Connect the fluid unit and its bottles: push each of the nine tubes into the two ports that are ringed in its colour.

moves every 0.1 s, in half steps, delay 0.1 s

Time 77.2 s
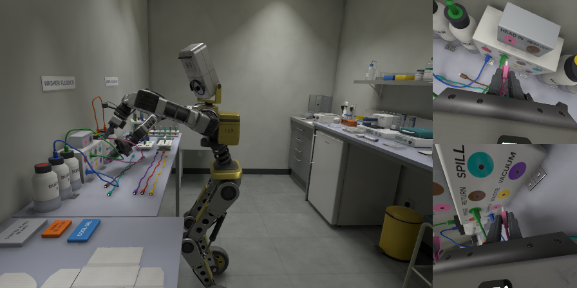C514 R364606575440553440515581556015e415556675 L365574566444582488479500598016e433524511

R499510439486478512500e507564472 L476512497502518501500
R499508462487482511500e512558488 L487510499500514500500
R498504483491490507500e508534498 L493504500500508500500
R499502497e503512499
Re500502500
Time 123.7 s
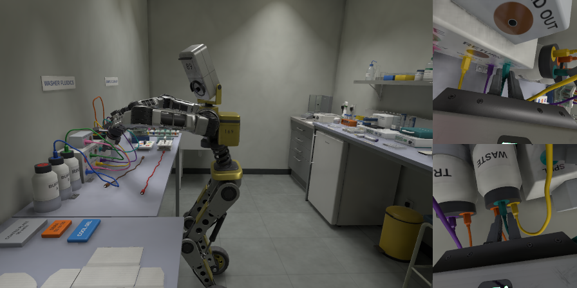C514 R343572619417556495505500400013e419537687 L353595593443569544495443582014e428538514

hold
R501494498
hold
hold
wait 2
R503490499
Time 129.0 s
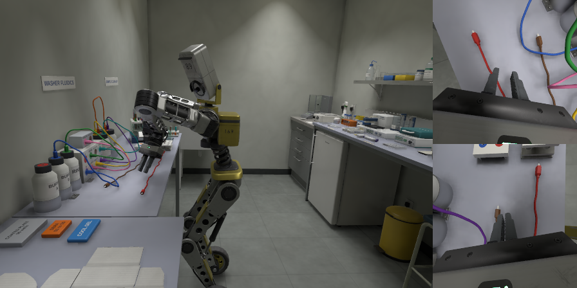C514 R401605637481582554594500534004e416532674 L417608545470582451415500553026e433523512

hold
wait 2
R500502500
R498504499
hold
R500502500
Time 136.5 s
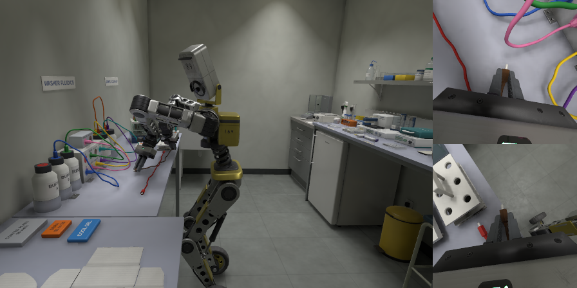C514 R435613675518582554595500468014e433539711 L403615572466582454419499559014e421531538

R494448487498488496500 L521466503500514500500
R487432483492478493500 L520464502500514500500
R479426476491470492500e509450489 L518464501501514503500
R473430470492464493500e505436480 L516462500501514503500
R466438464491462495500e501444470 L513462498500514500500
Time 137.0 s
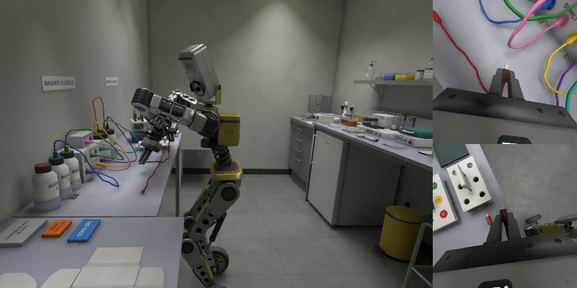C514 R431597670512584553599494487014e435531710 L408606573458582460428498569013e424523534

R461444456492462498500e499448469 L511462497500516500500
R458452450493462500500e496450463 L509462496500516500500
R455458446493462500500e493460461 L506460494502514501500
R457464442492462502500 L502460492502514501500
R457470440491462507500 L500460493500514500500
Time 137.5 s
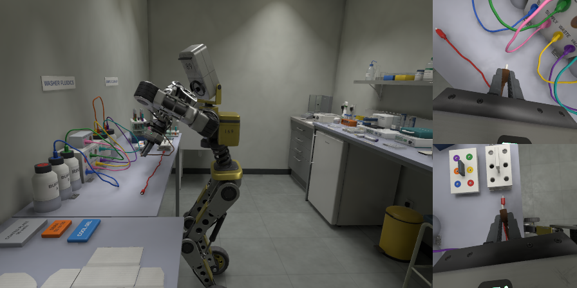C514 R420583657495588548597493523014e435517701 L411595571453582467439496579013e430516528

R459474436491464507500 L495462492500514500500
R460474434491464507500 L492462490499514502500
R459476432492462509500 L488462488501514503500
R461480433491462511500e491488467 L487464487502514501500
R462482431491464511500 L483466485500514500500
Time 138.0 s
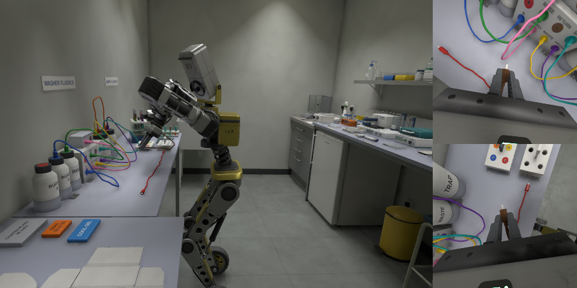C514 R410577641476590537585501553014e431513691 L409585569448581473449496586013e437511518

R460482430491464511500 L479468485500516500500
R460488430491464511500 L476470486500516500500
R460490430491464511500 L473470487499514502500
R460494430490464513500 L473474487499514502500
R460498430490464513500 L471476486498514499500e524502475
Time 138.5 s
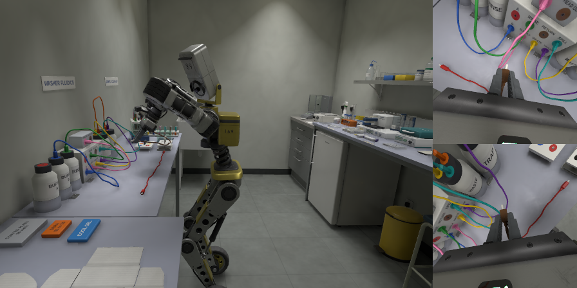C514 R398572620455588516558515580014e427513683 L403576565444581481463496593013e444512507

R459502432491464511500 L470476484498514499500
R458506433491464511500 L469478486498514499500
R456510432490464513500 L468480488497514498500
R456514432490462513500 L466482487497514498500
R456522437491462511500 L464484486498514499500
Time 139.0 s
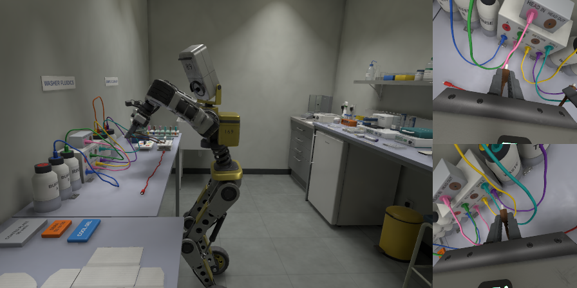C514 R386574601444583491526527593014e423518678 L394570561443581487476499597013e449513501

R455528439492464509500 L463486488498514499500
R456532441493468508500 L462488489498514499500
R455538446494472506500 L462490489500514500500
R453544449495482504500 L462492489500514500500
R454548452 L461494491500512500500
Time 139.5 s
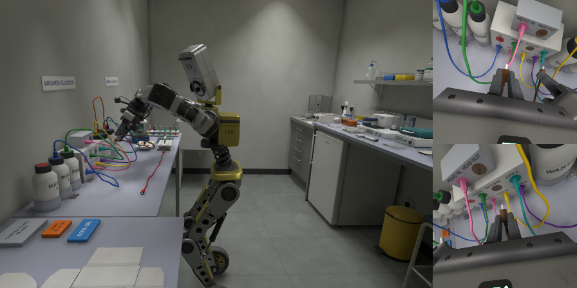C514 R374582585444577469495534594014e418528673 L384566558443582494489500599013e450517498

R459548460 L463498492e494500503
R464546467 L466498494
R474536478 L476498497
R485524486 L486502501
R494510494 L493502500
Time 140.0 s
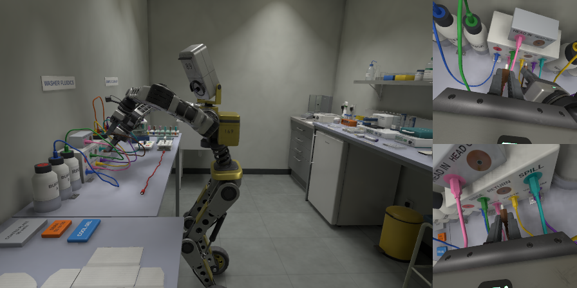C514 R365593576444577468494534594014e414537662 L376566556443582496493500600013e448517499

hold
R500500500
hold
R499502502
R491504507502500497500
R484506511500500496500
R476504509500500496500
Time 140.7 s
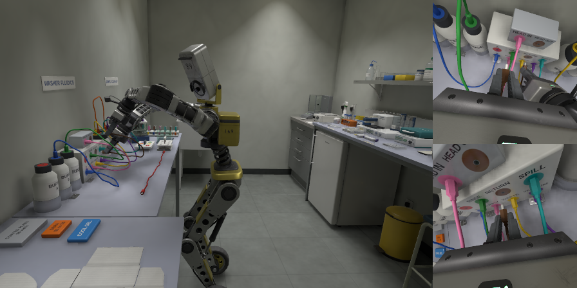C514 R363595577445578469494534594014e414538661 L375566556443582496493500600013e448518499

R473502507500498496500
R476500502
R479500499
R479500499
R479500499
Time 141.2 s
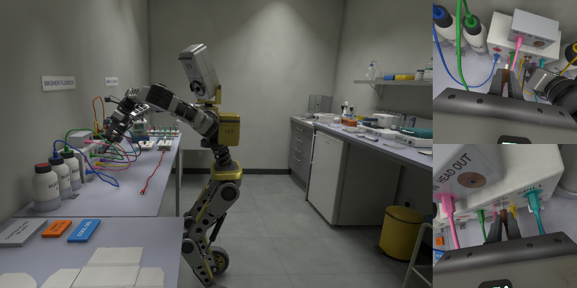C514 R356596578448579468494534594014e414540661 L375566556443582496493500600013e448518499

R484502500
hold
hold
R483502502
R473502503
R465502505
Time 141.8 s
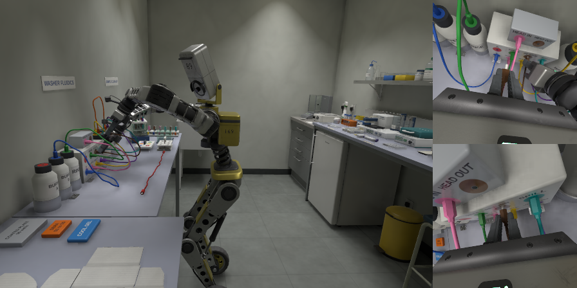C514 R355595577448579468494534594014e414541659 L375566556443582496493500600013e448518499

R464502506
R461502507
R464502506
R476502505500504507500
R489502503
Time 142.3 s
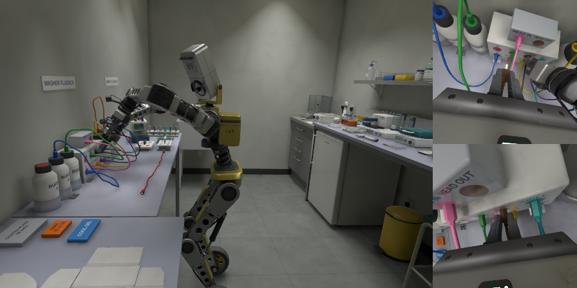C514 R354595577451581467494534594014e414542658 L376565556442582496493500600013e448518499

R495502501 L496502500
R497502501
R499500502
hold
hold
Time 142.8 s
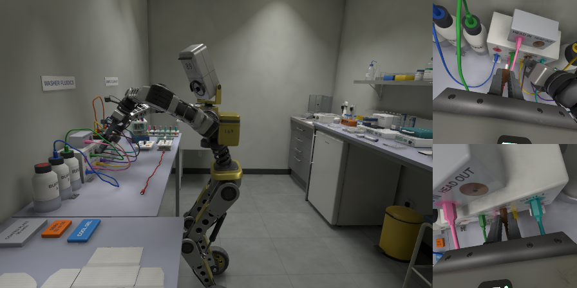C514 R354596577448579468494534594014e413541659 L375566556443582496493500600013e448518499

hold
hold
R499500502500502500510
hold
R500500500500500500500
hold
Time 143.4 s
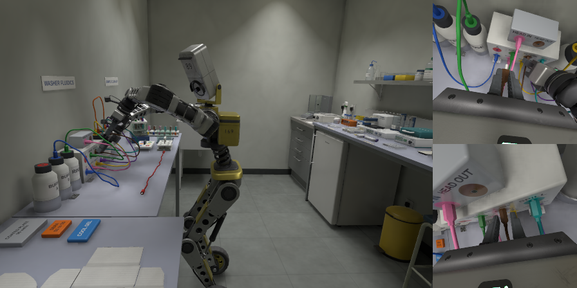C514 R354596578448579468495534594024e414541659 L375566556443582496493500600013e448518499

R506490501
R517474510
R523464516500504500500
R525464517503512499500
R525456524505518496500
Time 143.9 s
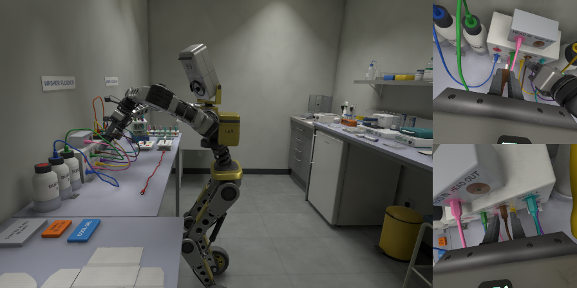C514 R357591579448579469496534594024e414538662 L375566556443582496493500600013e448518499

R534442536505522496500
R541432549505524496484 L499498506
R540430558505524496500 L493494517
R535434562506524497500 L483494532
R535440567506524497500 L474498548
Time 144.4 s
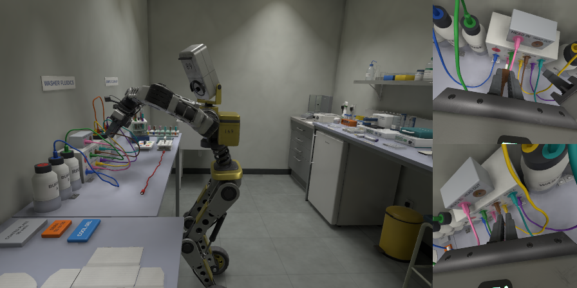C514 R366575590445582483516530594005e418525669 L374565557443582496493500600013e447517501

R535444571505524496500 L468506555
R533448578505524496500 L466516554
R530458583506524494500e531468546 L465526551
R527470588506524494500e531474550 L465534547
R521486587505524496500 L467538541
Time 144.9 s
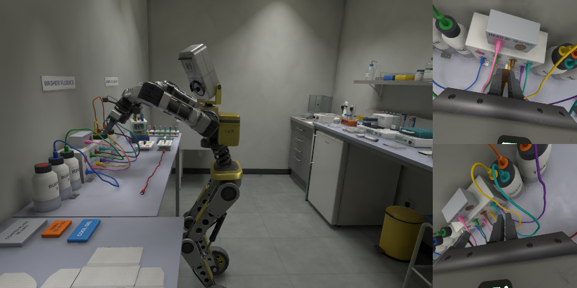C514 R375560610446584499537525589005e425515680 L366568571443582496493500600013e436516513

R514506583505524496500 L471540534
R507518567505522496500 L478536526
R501518545505520496500 L485526517
R499512525504514498500 L492514509
R501506510503506499500
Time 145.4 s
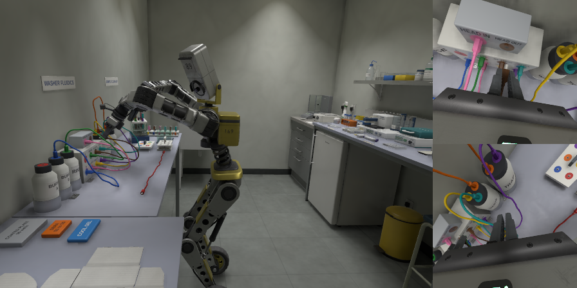C514 R378561630450586514556520580005e429514691 L359578580443582496493500600013e429520522

hold
hold
hold
L491498492
L481498484500502500500
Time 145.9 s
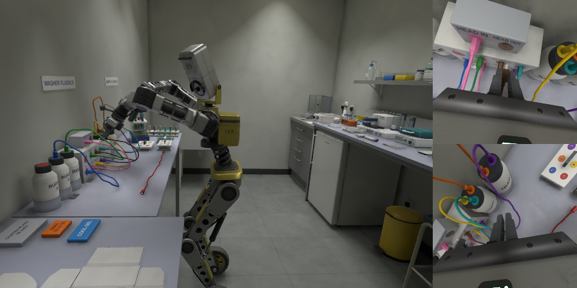C514 R379562631451585516558519579005e429515691 L358578580443582496494500600013e429521523

L476500486
L473500491
L475500495
L479500497
L480500498
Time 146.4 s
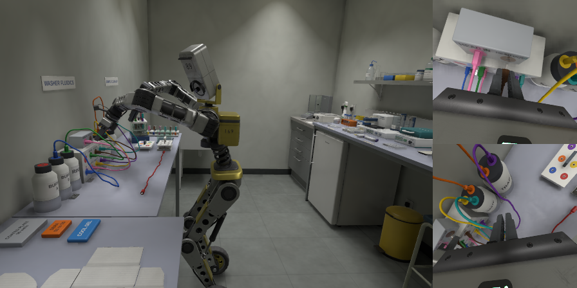C514 R379562631451585516558519579005e429514691 L352578577443582497494500600013e428523523

L479500499
hold
L494498499
hold
hold
L488498497
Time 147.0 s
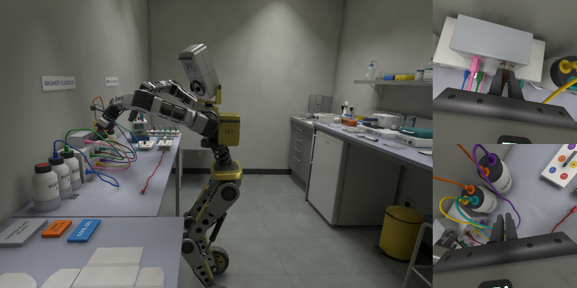C514 R379562631451585516558519579005e429514691 L349578577443582497495500600013e427524525

L479498497
L473498495
L466498494
hold
hold
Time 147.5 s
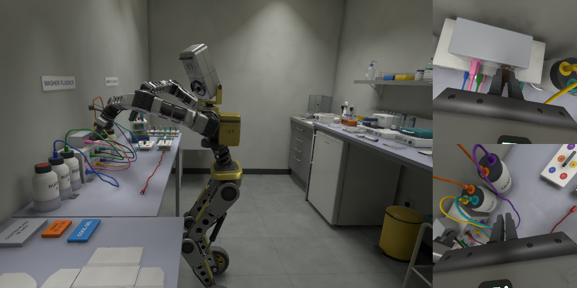C514 R379561631450585516558519579005e429514691 L347578577445583497495500600013e426525526

L490500497e505490499
L503500499
L509500501
L512498500
hold
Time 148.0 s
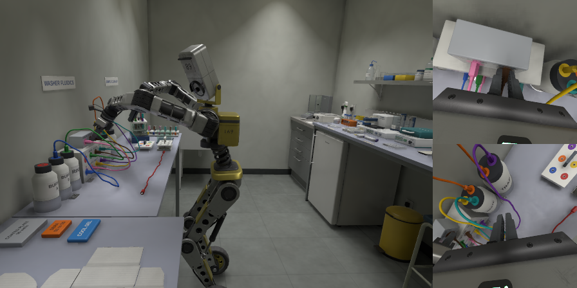C514 R378562631451586516558519579005e429515691 L347578577443582497494500600013e426523526

L511498502
hold
hold
L503498499500500500500
hold
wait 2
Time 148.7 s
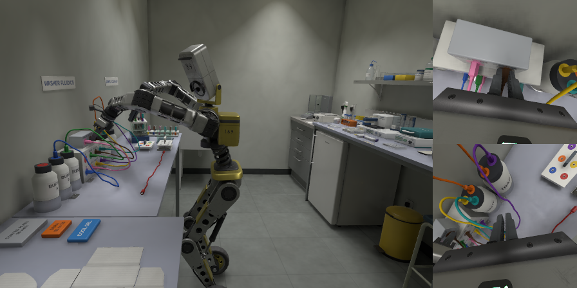C514 R379562631451585516558519579005e429515691 L347578577442581497495500600013e427524526

L500500500
hold
hold
hold
L500500500500500500510
hold
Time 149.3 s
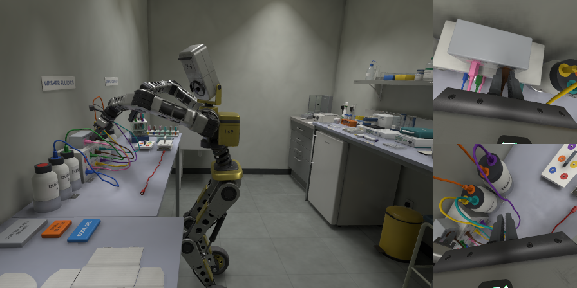C514 R379562631451585516558519579005e429515691 L347578577442582497494500600013e426524526

hold
hold
L504496500
L521480501
R502502501500502500519 L536464502500496500500
R505506508501508498500 L537458501499486502500
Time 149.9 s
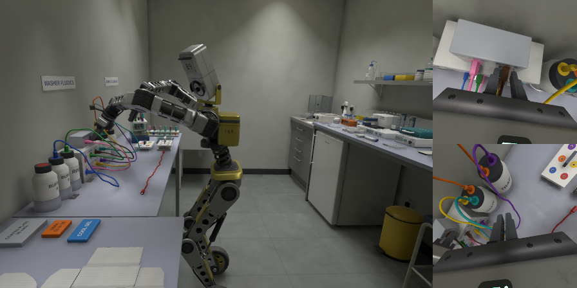C514 R378562631451585516558519579005e429515691 L347578577442582497494500600023e427522525

R511516516504512498500 L535460500496476502500
R520528526504516498500 L549454496495470504500
R528534535504518498500 L569446489498466503500
R532536540504520498500 L582448479498464503500
R531536539504520498500 L588462468497464501500
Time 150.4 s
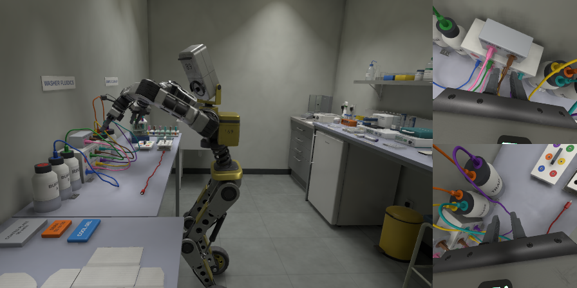C514 R383567637455586524568516572024e430516692 L362564576442580483473501596023e433512526

R529538538504518498500 L591480460498464499500e535464484
R530538536504518498500 L589492455499464497500e534470481
R532536537505518496500 L586506448500464496500
R531536539505520496500 L582518444502464497484
R531538539504520498500 L576528438502462497500
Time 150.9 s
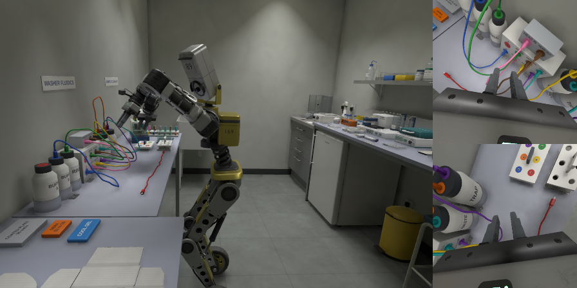C514 R391577647462586534580512559024e431519697 L386559565451579464443502582023e442504520

R532538537504518498500 L571536435503462495500
R532536537504518498500 L566544435504464493500
R530536536504520498500 L562550434504464493500e519514460
R531536539503520495500 L556554433503464495500e518518462
R531536539503518495500 L550556434502464497519e517526459
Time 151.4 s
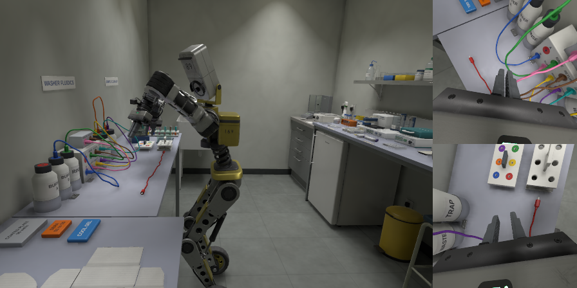C514 R400588657471585544589508544024e431523702 L405569548469582452418503558005e448506509

R532538537504518498500 L547560435502464497500e515532458
R532536537504518498500 L546562434502464497500
R532536537505520496500e505512515 L543564435501464498500
R532536537504520498500 L538566436499466502500
R532536537504518498500 L533570436498466503500
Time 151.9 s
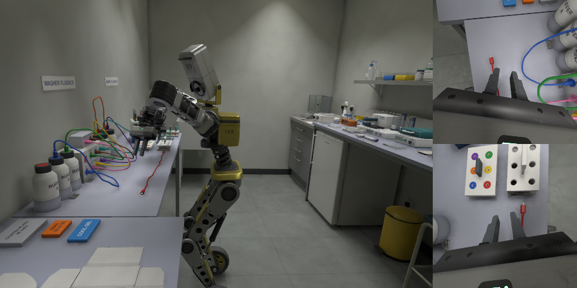C514 R408598668482584551596504528024e433528707 L418586530488584447404504527024e452515498

R532536537504518498500 L529572438498466503500e514562460
R531534534504518498500 L522570443497468505500e512566463
R527528530504518498500 L514564453495474504500e508564470
R520520521504516498500 L508548467e507548481
R512512514504514498500 L502530480e508532486
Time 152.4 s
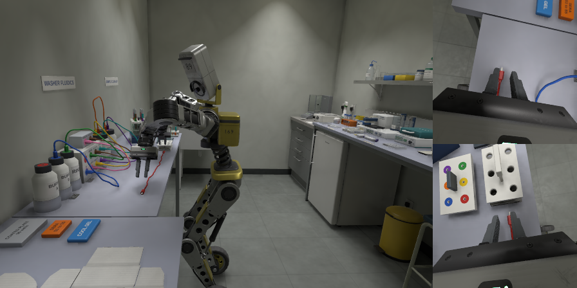C514 R416607677493583556599501511024e436533711 L425605514502582443400500497024e456531488

L498514492
R502502501
R500500500
hold
R499502497 L501502503
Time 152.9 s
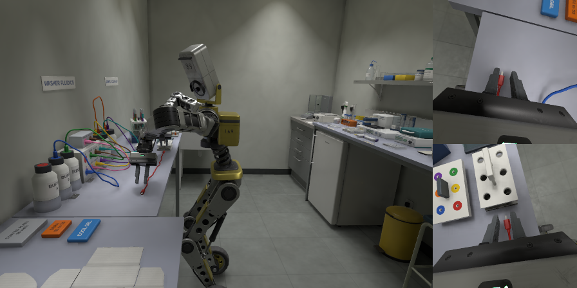C514 R418609679497582557600500505024e435534712 L425609512502582443400500496024e457535486

R498514492500502500500 L501512510500498500500
R499526486 L502524517
R499538486 L500536516
R499542490 L500540512e478524510
R500532496 L501532505e490528501
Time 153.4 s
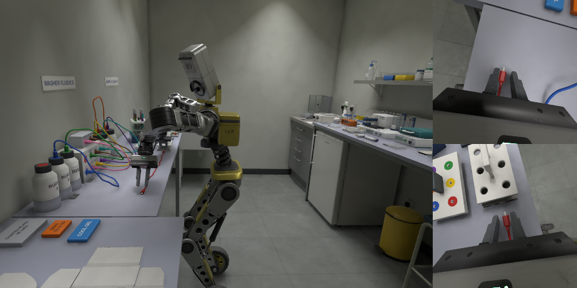C514 R418614677498582558600500504024e432537709 L425614514503582443400500495024e452536488

R501522498 L502522501e496522500
R498518499 L500516500499498502500
R500516500 L500516500
R500510500 L500510500500500500500
R500504500
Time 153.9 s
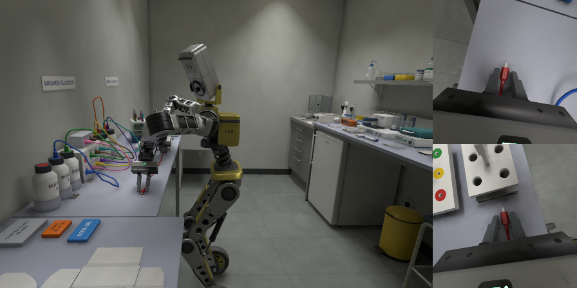C514 R418620676498582558600500504024e430540707 L425620515503582442400500495024e450541489

R500504500498500499500
R500504500498500499476 L500504500501500498476
hold
hold
hold
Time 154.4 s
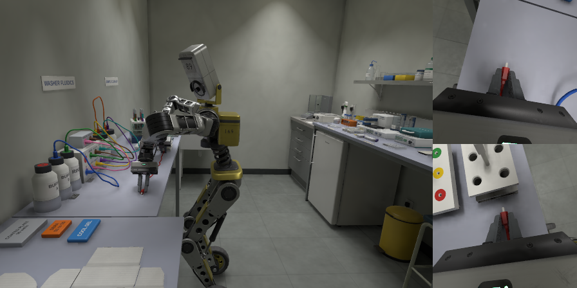C514 R418620676498582557600500504015e430540707 L425620515503582442400500495015e450541489

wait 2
R499484497 L502492501
R499460490498498499500 L502478504502500501500
R497430477496490502500 L496456502508496507500
R494410466494480506500 L491440499516492509500
R489410447493474508500e505446484 L484438495521488512500
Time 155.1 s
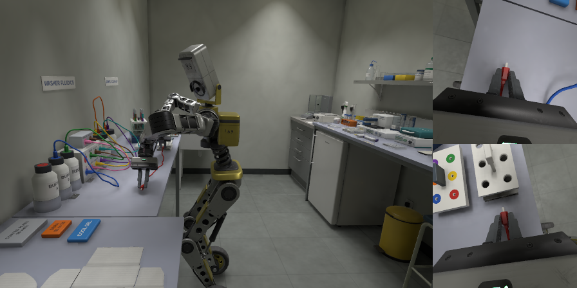C514 R417609673494583555600501509015e431536707 L424613516502584446400497493015e453540487

R483422430490472508500e494446466 L475442492521486515500
R481438414490472508500 L464448486521486515500
R484452405490470508500 L459450483523486516500
R485460399489470510500 L457454479523486516500
R486464397489470510500 L455458478523486516500
